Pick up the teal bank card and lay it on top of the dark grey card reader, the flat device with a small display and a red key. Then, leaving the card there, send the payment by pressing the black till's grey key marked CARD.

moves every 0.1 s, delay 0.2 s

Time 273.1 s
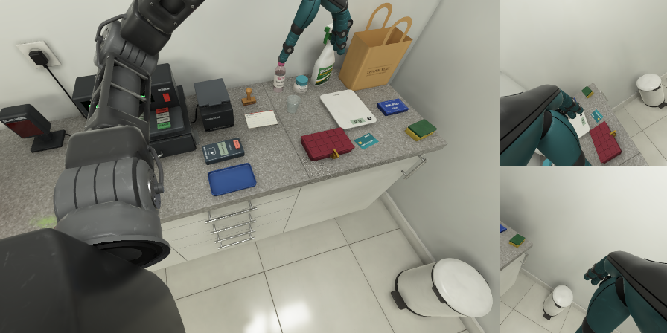C556 R587537278500600500596500528096t515488623i521606624m504606625r487607622e552522186 L530558356500600500404500473096t515512623i521394624m504394625r487393622e436564364 E574557

hold
B500500502
B500501507
B500503515
B500505523
B500507531
B500508538
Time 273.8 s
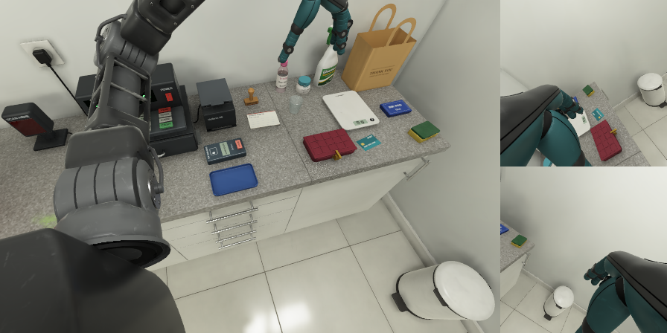C556 R587537278500600500596500528096t515488623i521606624m504606625r487607622e552522187 L530558355500600500404500473096t515512623i521394624m504394625r487393622e435564364 E574557

B501509545
B501511552
B502513559
B502515565
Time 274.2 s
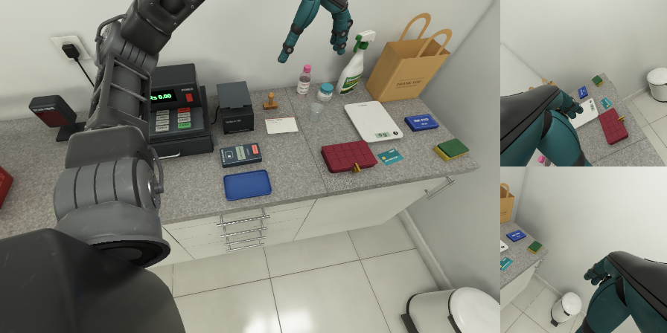C556 R587537278500600500596500528096t515488623i521606624m504606625r487607622e553522188 L530558356500600500404500473096t515512623i521394624m504394625r487393622e434564364 E574557

B503516570
B504517575
B506518580
B507520583
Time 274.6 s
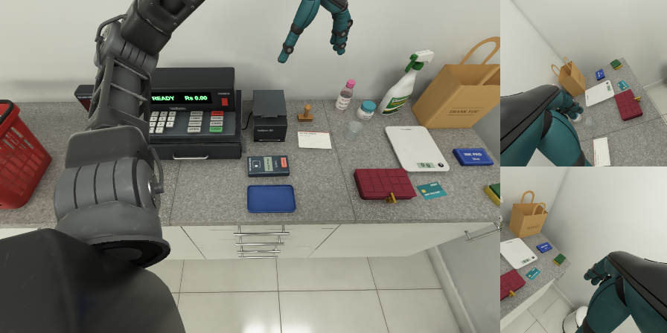C556 R587537278500600500596500528096t515488623i521606624m504606625r487607622e553522189 L530558356500600500404500473096t515512623i521394624m504394625r487393622e433564364 E574557

B509520586
B511520588
B512520591
B513520592
